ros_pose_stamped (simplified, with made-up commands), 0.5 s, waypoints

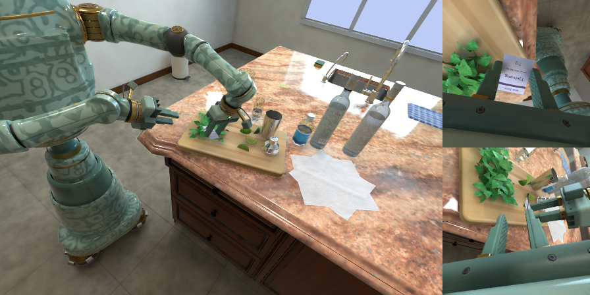R 439 283 182, 18 88 -44, 46 32 83, 28. L 534 392 130, -29 -15 -94, -15 -97 20, 41. Camera 943 -58 627, -46 57 -68, 70 70 12
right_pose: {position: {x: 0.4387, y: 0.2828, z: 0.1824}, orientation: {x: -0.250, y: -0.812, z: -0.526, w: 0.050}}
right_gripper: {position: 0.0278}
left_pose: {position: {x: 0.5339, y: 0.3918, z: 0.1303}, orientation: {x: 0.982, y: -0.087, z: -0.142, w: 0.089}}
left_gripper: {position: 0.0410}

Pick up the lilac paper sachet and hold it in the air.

right_pose: {position: {x: 0.4556, y: 0.3341, z: 0.1616}, orientation: {x: -0.277, y: -0.764, z: -0.581, w: 0.052}}
left_pose: {position: {x: 0.5203, y: 0.3518, z: 0.1292}, orientation: {x: 0.953, y: -0.155, z: -0.231, w: 0.120}}
left_gripper: {position: 0.0350}
